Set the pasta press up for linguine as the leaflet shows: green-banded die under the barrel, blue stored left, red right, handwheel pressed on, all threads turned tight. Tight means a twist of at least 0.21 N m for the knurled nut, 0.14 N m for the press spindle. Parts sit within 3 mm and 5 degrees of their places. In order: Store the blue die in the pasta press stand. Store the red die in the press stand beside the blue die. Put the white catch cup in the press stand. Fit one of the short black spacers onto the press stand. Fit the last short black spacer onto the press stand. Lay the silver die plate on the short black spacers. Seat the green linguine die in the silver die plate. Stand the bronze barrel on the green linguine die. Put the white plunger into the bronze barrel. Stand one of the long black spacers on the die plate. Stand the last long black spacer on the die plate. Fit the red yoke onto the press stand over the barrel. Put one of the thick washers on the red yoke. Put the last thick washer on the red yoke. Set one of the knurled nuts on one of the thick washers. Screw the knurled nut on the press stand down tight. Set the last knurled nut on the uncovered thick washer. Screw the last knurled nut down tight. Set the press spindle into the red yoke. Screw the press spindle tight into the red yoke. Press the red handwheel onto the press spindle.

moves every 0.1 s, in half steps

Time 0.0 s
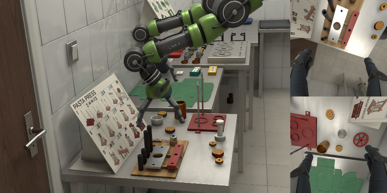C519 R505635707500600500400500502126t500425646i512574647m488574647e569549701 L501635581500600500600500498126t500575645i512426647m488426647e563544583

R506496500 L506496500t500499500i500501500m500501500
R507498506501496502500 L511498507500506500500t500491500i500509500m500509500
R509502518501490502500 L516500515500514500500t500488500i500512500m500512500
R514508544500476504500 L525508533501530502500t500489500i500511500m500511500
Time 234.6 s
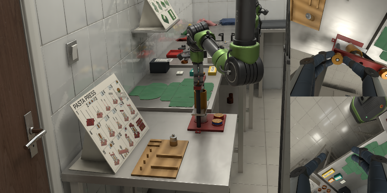C519 R635604794500600500428500430063t500459645i512540647m488540647e606591708 L545630676500600500505500600019t500518643i512482645m488481645e572594578

L502498495500592500500
L502498495500602500500t500474486i500521491m500522490
L502498495502604499500t500470483i500524489m500525488
L502498495502606499500t500467480i500527487m500528486
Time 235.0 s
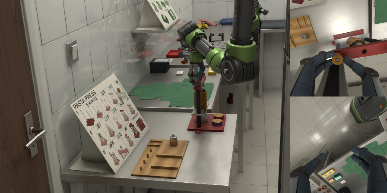C519 R635605794500600500428500430063t500459645i512540647m488540647e606591708 L545630676499600500559500581019t500518643i512482645m488481645e570594584

L500498496502606499500t500465478i500528486m500530485
L500498494500606500500
L500498494500596500500
L500498494499580498500
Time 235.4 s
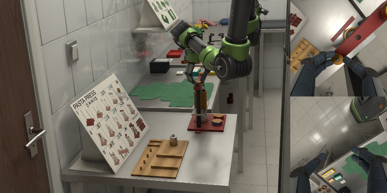C519 R635604794500600500428500430063t500459645i512540647m488540647e606591708 L546630676499600501594500535018t500518643i512483645m488481645e566593592

L500496494499556498500
hold
L498498494498514501500
hold
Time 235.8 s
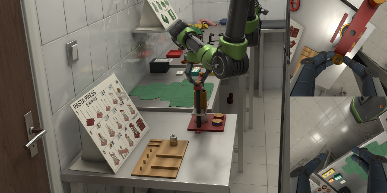C519 R635604794500600500428500430063t500459645i512540647m488540647e606591708 L546630676500600501599500517018t500518643i512483645m488481645e564592595

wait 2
Lt500473485i500521491m500523490
Lt500490496i500507497m500508497
Lt500501500i500499500m500499500
Lt500502500i500498500m500498500
Lt500501500i500498500m500497500
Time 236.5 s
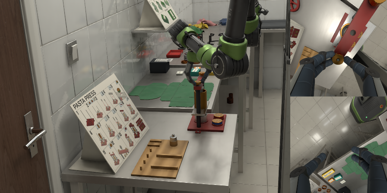C519 R634604794500600500428500430063t500459645i512540647m488540647e606591708 L545630676500600500599500516023t500521643i512481645m488480645e564592596

hold
L500500496500496500500i500499500m500499500
L501500497500482500500
L501500497500460500500
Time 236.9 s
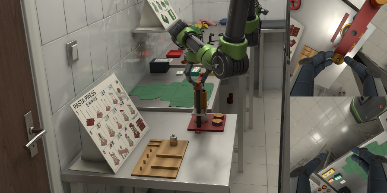C519 R634604794500600500428500430063t500459645i512540647m488540647e606591708 L545630676500600500598500522026t500522643i512480645m488478645e564592595

L501500497500426500500t500498499
L499498498500394500500
L499498498500374500500
L499498498503366501500
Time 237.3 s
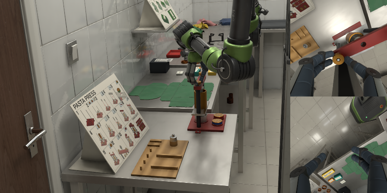C519 R635604794500600500428500430063t500459645i512540647m488540647e606591708 L545630676500600499568501573026t500522643i512480645m488478645e568593588

L499498498503364501500
L500498500503368501500
L500498500503390501500t500497499
L500498500503418501500
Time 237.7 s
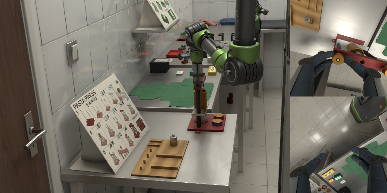C519 R635604794500600500428500430063t500459645i512540647m488540647e606591708 L545630676500600499502501600025t500521643i512480645m488478645e572594579

L500498500503452501500
hold
hold
Lm500501500
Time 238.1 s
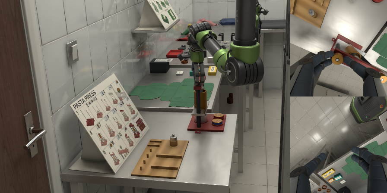C519 R634604794500600500428500430063t500459645i512540647m488540647e606591708 L545630676500600500488500599025t500520643i512480645m488477645e572594578

Lt500499500
hold
Lt500493499i500506499m500507499
Lt500485495i500513496m500514496
Lt500483493i500515495m500516495
Lt500480491i500517494m500518494
Lt500476488i500520492m500521492
hold
L503498497500508500500t500473486i500522491m500525490
L503498497500524500500t500470482i500525488m500528487
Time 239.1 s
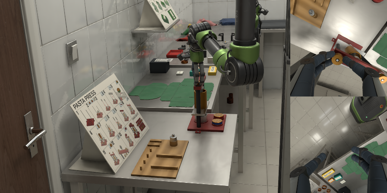C519 R634604794500600500428500430063t500459645i512540647m488540647e606591708 L544630676500600500488500599019t500518642i512483645m488480645e572594578

L503498497500546500500t500466479i500527486m500531485
L505498496502572499500i500527487
L505498496502590499500
L504498494502600499500m500529486
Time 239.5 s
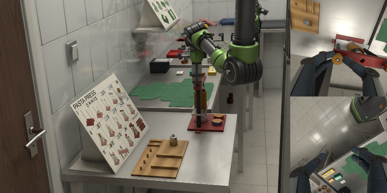C519 R635604794500600500428500430063t500459645i512540647m488540647e606591708 L545630676500600500522500597018t500518642i512483645m488482645e571594580

L502498495502604499500
L500498496502606499500
L502498495500598500500
L502498495500580500500
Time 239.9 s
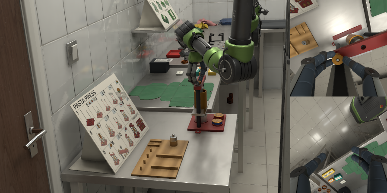C519 R635605794500600500428500430063t500459645i512540647m488540647e606591708 L545630676499600500572501570018t500518642i512484645m488481645e568593587

L500498496500556500500
L502500493499534498500
Li500523488m500530485
Li500517491m500531485
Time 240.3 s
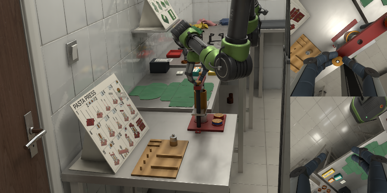C519 R634605795500600500428500430063t500459645i512540647m488540647e606591708 L545630677499600500586501550015t500517642i512490643m488480645e566593591

hold
hold
L504498488499522498500
L504498488500542500500
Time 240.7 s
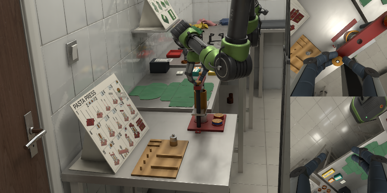C519 R634605794500600500428500430063t500459645i512540647m488540647e606591708 L545630677499600500588500548016t500517642i512490643m488480645e566593591

L504498488500556500500
L503498486500558500500
L504500482497542499500i500514492
L501500480497524499500t500469480i500504498m500532485
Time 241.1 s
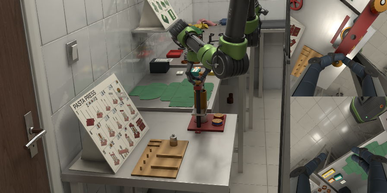C519 R635605795500600500428499430063t500459645i512540647m488540647e606591708 L546630677499600501598501521007t500515641i512505635m488478646e564592595

hold
hold
Lt500471482i500506498m500537482
hold
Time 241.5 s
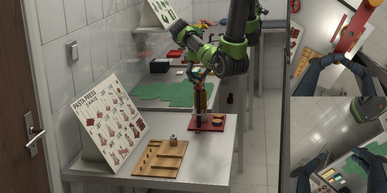C519 R635604794499600500428499430063t500459645i512540647m488540647e606591708 L546629677500600501599500517003t500511639i512505635m488478646e564592596

L496506489t500474486i500503500m500534485
Lt500488497i500489506m500520493
Lt500507505i500474510m500503499
Lt500515506i500470510m500497500
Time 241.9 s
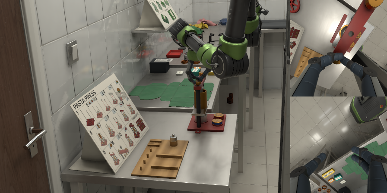C519 R635605794499600500428499430063t500459645i512540647m488540647e606591708 L546629676500600501599500517006t500512641i512500639m488478647e564592596

Lt500517506i500472508m500496500
Lt500518505i500471508
Lt500512502i500470508m500498500
Lt500502500i500466509
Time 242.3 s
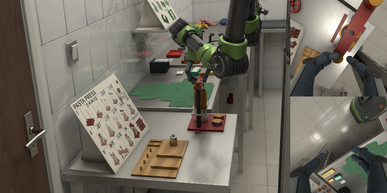C519 R635604794499600500428500430063t500459645i512540647m488540647e606591708 L546628676500600501599500516030t500530646i512492640m488475646e564592596

L497512493498490501500t500497499i500463509
L495512493497472499500i500461509
L493514494497442499500i500459508
L492514495497408499500t500498500i500457508
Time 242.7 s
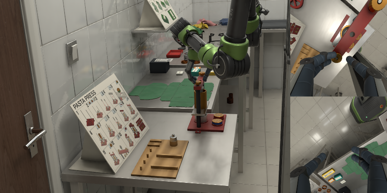C519 R635604794499600500428499430063t500459645i512540647m488540647e606591708 L546628676500600501596500529030t500527646i512486641m488474646e565592594

L493516492497382499500t500499500i500456507
L493518492499366498500i500456506
L496520489499362498500i500457505
L497504497504362499500i500504499
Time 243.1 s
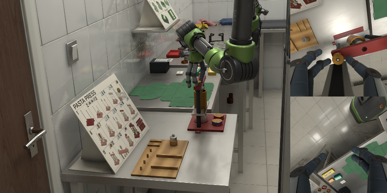C519 R634604794500600500428500430063t500459645i512540647m488540647e606591708 L545630676499600499552501585049t500526646i512446649m488474646e570594584

L500496500504376499500i500526499
L503496501504402500500i500529498
L503498501503436501500i500518498
L502500499503466501500
